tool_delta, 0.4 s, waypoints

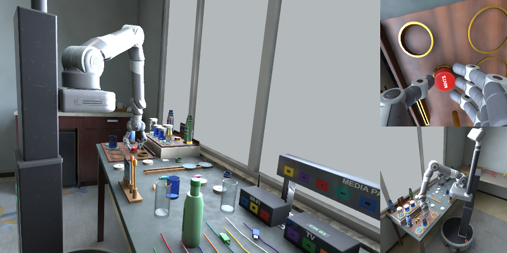R -331 368 1361, -4 100 -1, -97 -4 -22, 39, tips 0 -30 175, 30 26 177, 0 33 178, -30 25 177. Base. Camera 421, 1 15 99, 100 -8 0

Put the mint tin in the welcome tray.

R498499510498501500486t500506498i500501500m500491498r500500500 B500500499
